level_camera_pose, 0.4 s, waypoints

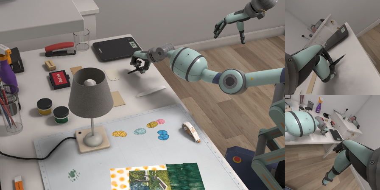R 403 765 1346, 0 100 0, -92 0 38, 96, tips 15 -12 123, 21 106 124, 4 106 125, -13 107 122. L 15 962 1365, -30 95 1, 62 20 -76, 0, tips 18 -36 106, 19 -54 108, 6 -44 65, -10 -42 58. Camera 984, 3 63 78, 100 -4 0
R601691586500600500408500538096t500500500i500500500m500500500r500500500 L504740591470595501562520424000t500500500i500500500m500500500r500500500

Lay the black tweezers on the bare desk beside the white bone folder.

L504748593470595501562521425000t501497498i501503498r500500499
